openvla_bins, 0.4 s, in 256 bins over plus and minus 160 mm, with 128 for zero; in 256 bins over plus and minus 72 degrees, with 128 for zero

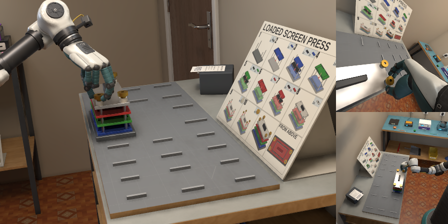R -175 -44 1220, 7 95 32, 85 11 -51, 29, tips 15 25 124, 24 69 126, 7 69 125, -10 42 57, -22 41 51. Base. Camera 1327, -7 -95 -32

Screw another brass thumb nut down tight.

128 128 128 128 125 127 84 128 126 128 128 129 128 128 129 128 128 128 132 128 127 131 128 128 128
